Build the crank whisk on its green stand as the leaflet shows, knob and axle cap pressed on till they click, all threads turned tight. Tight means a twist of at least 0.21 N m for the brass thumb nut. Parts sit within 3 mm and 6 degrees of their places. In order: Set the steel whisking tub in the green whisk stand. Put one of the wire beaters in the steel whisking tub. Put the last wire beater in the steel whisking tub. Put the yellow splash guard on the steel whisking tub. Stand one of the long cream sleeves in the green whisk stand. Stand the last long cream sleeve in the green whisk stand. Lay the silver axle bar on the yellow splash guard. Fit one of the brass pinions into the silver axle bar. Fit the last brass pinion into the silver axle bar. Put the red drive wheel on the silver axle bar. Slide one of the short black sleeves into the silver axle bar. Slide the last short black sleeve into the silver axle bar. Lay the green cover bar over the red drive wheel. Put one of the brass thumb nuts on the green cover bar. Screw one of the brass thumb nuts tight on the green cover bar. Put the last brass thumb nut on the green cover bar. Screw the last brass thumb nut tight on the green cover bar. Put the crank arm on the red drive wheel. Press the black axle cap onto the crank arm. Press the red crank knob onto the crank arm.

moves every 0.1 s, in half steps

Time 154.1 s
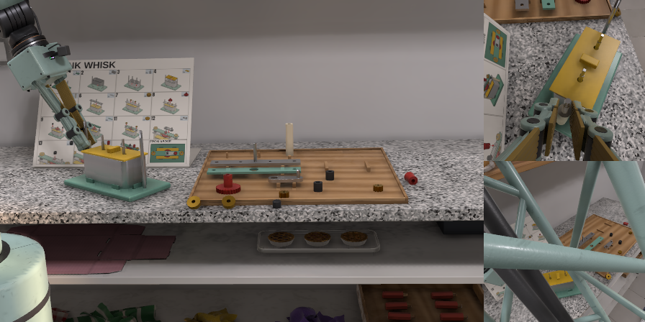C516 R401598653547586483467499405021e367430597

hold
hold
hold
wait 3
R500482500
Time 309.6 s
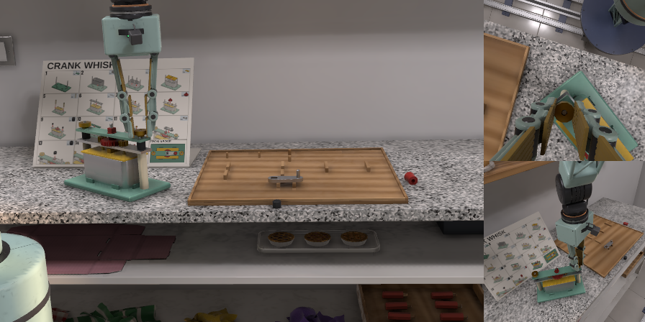C516 R441585622500600500400500498026e397414553

R500498500500576500500
R500498500500548500500
R500498500502518499500
hold
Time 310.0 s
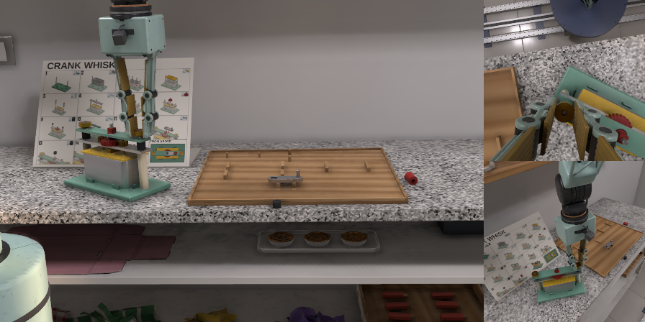C516 R441585622500600500406500535026e397414553

hold
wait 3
R500496500
hold
hold
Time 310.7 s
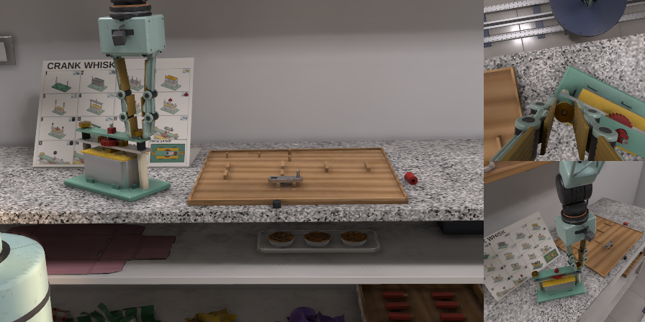C516 R441585622501600500406500535026e397414553

R500496500500500500510
hold
hold
hold
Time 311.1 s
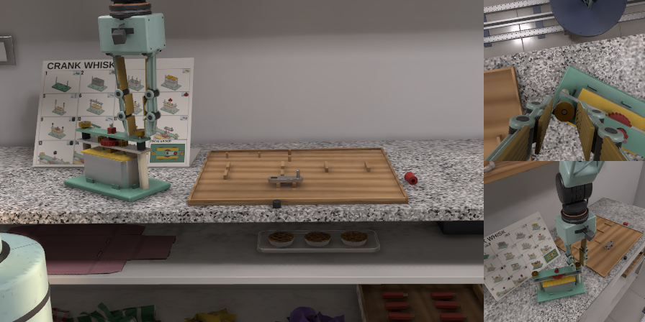C516 R441584622501600500406500535037e397414553

R500502500500484500500
R500500500500452500500
R500500500500430500500
R500500500500422500500
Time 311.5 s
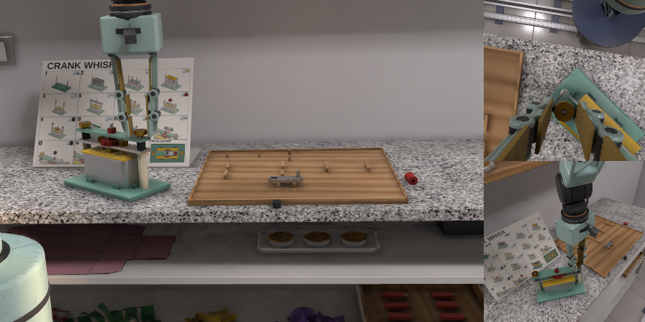C516 R441584622500600500400501497037e397414553

R500500500500420500500
R500500500500420500500
R500500500500422500500
R500500500500422500500
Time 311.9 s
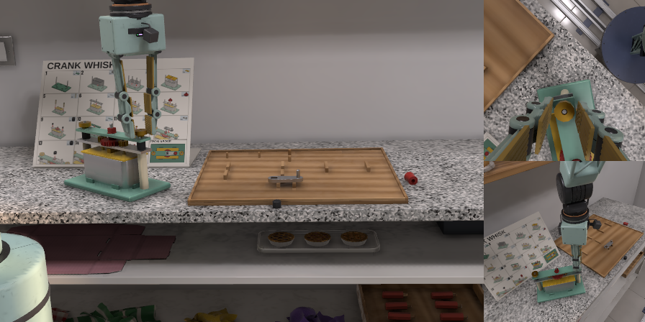C516 R441584622500600501419501441037e397414553

R500500500500420500500
R500500500500420500500
R500500500500422500500
R500500500500422500500
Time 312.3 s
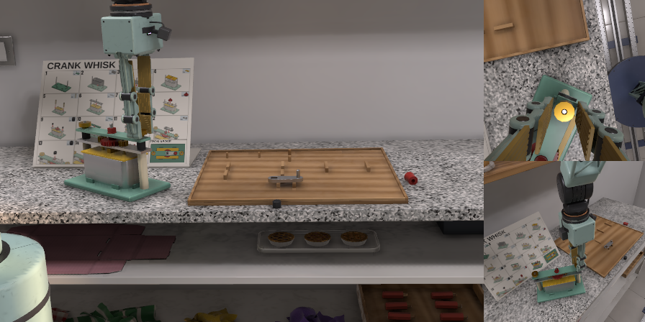C516 R441584622500600501467501406037e397414553

R500500500500420500500
R500500500500420500500
R500500500499422498500
R500500500499422498500
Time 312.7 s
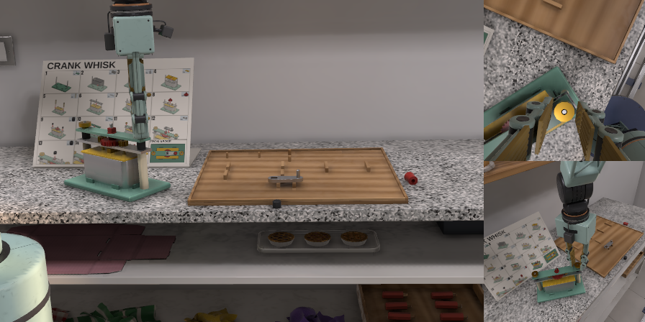C516 R441584622500600500527500404037e397414553

R500500500500420500500
R500500500500420500500
R500500500500422500500
R500500500500422500500
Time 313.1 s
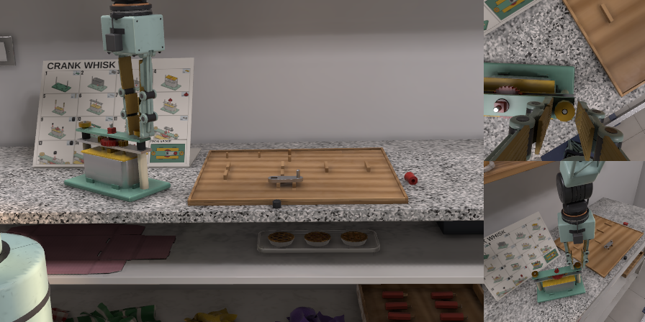C516 R441584622500600500577500436037e397414553

R500500500500422500500
R500500500500420500500
R500500500500418500500
R500500500500418500500
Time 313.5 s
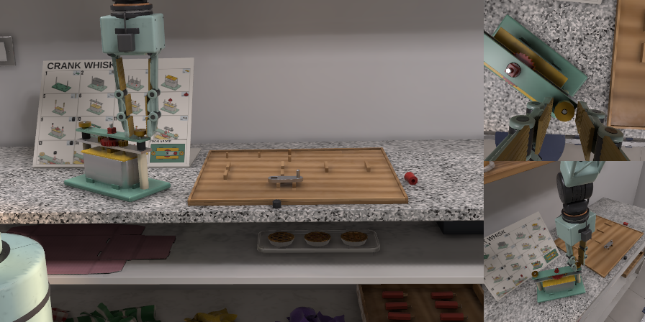C516 R441584622499600500600501492037e397414553

R500500500500418500500
R500500500500418500500
R500500500500418500500
R500500500499418498500
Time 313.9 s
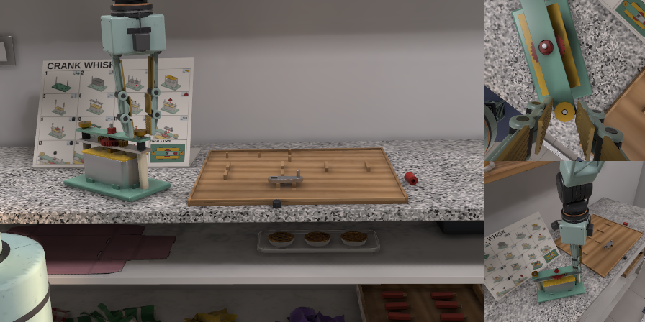C516 R441584622500600500585500552037e397414553

R500500500500418500500
R500500500500418500500
R502500499500418500500
R500500500500420500500
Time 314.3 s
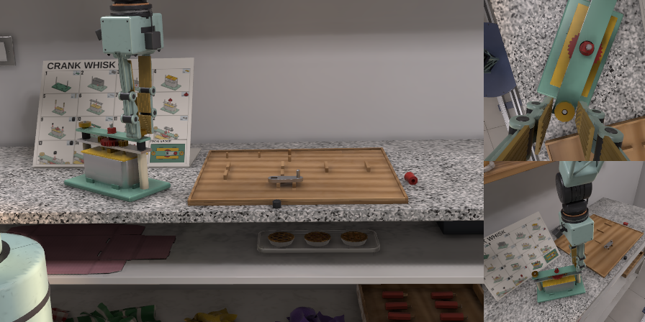C516 R441584622500600500538500592037e397414553

R500500500500420500500
R500500500500420500500
R500500500500422500500
R500500500500422500500
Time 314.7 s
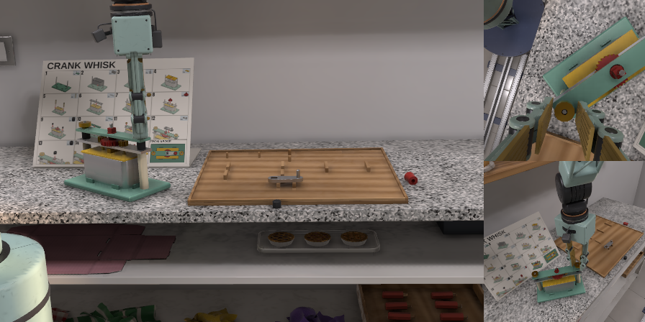C516 R441584622500600500486500599037e397414553

R500500500500436500500
R500500500500468500500
hold
hold
hold
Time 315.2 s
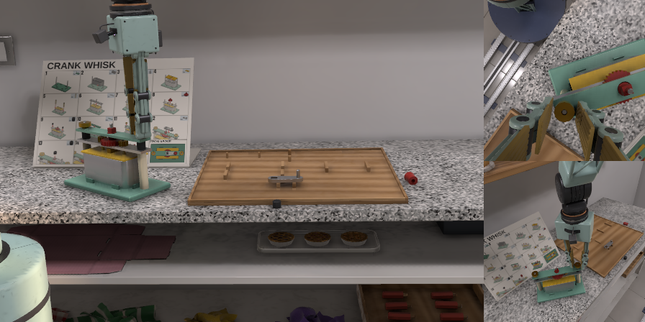C516 R441584622500600500458501591037e397414553

hold
hold
R500502500
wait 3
R500500500500500500463
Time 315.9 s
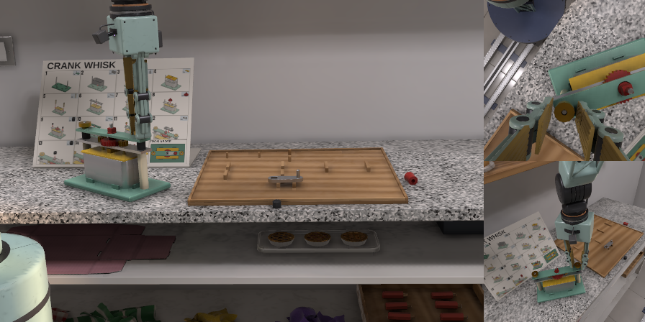C516 R441584622500600500459501591037e397414553

hold
hold
hold
hold
